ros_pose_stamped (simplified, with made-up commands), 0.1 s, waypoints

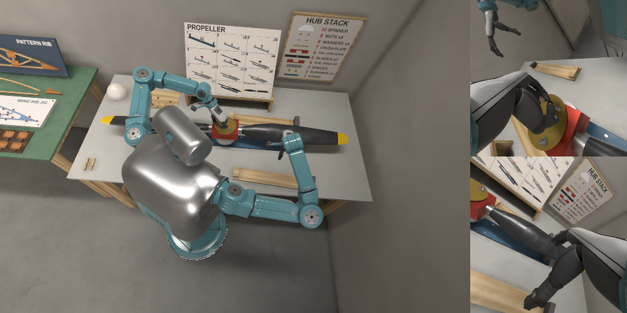R 451 -289 293, 0 0 -100, 97 26 0, 96, tips 15 -22 118, 21 115 118, 4 117 120. L 426 66 200, 1 -1 -100, 1 100 -1, 4, tips 18 -34 106, 18 -59 108, 7 -45 63. Base. Camera -155 -367 1199, 42 23 -88, 55 -83 4
right_pose: {position: {x: 0.4508, y: -0.2890, z: 0.2933}, orientation: {x: -0.608, y: -0.794, z: -0.001, w: 0.000}}
right_gripper: {position: 0.0960}
right_thumb: {thumb_x: 0.0148, thumb_y: -0.0224, thumb_z: 0.1179}
right_index: {index_x: 0.0210, index_y: 0.1155, index_z: 0.1184}
right_middle: {middle_x: 0.0041, middle_y: 0.1167, middle_z: 0.1196}
left_pose: {position: {x: 0.4257, y: 0.0660, z: 0.2002}, orientation: {x: 0.003, y: 1.000, z: -0.003, w: 0.003}}
left_gripper: {position: 0.0036}
left_thumb: {thumb_x: 0.0176, thumb_y: -0.0336, thumb_z: 0.1062}
left_index: {index_x: 0.0182, index_y: -0.0592, index_z: 0.1076}
left_middle: {middle_x: 0.0066, middle_y: -0.0452, middle_z: 0.0632}
base: {forward: 0.0000, left: 0.0000, turn_left: 0.000}

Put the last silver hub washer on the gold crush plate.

right_pose: {position: {x: 0.4505, y: -0.2886, z: 0.2934}, orientation: {x: -0.609, y: -0.794, z: -0.003, w: -0.002}}
right_thumb: {thumb_x: 0.0149, thumb_y: -0.0226, thumb_z: 0.1178}
left_pose: {position: {x: 0.4246, y: 0.0677, z: 0.1902}, orientation: {x: 0.002, y: 1.000, z: 0.000, w: 0.001}}
left_gripper: {position: 0.0000}
left_thumb: {thumb_x: 0.0180, thumb_y: -0.0394, thumb_z: 0.1032}
left_index: {index_x: 0.0190, index_y: -0.0536, index_z: 0.1049}
left_middle: {middle_x: 0.0066, middle_y: -0.0444, middle_z: 0.0637}
base: {forward: -0.0002, left: 0.0000, turn_left: 0.000}
